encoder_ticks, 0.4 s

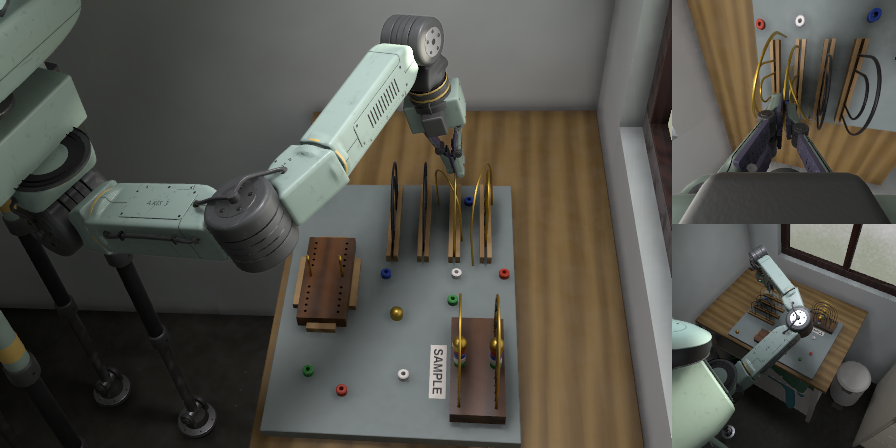R joints 7 107 -83 89 -86 90 -27, 700 361 168, 23 8 -97, -91 -33 -24, 2. Torso joints 554. Base. Camera 1046 -574 1126, -36 57 -74, 90 43 -10
2131,3263,1101,3060,1073,3077,1742,2,554,0,0,2048

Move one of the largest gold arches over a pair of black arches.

2130,3280,1118,3050,1091,3094,1731,0,554,0,0,2048
